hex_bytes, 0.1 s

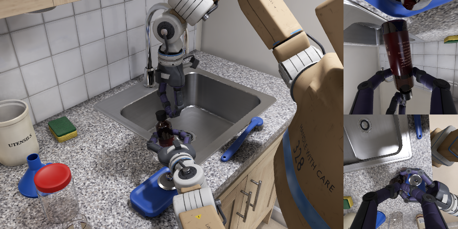R 0 472 696, 0 100 0, 56 0 -83, 0, tips 0 -8 143, 0 7 144. L -10 539 687, -23 18 96, -97 2 -24, 36, tips 0 30 146, 0 -23 146. Camera 832, 0 57 82, 100 -1 0

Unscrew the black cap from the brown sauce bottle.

800800800800800800FE78008248088007E3807800800800800800800D57800800800800800800
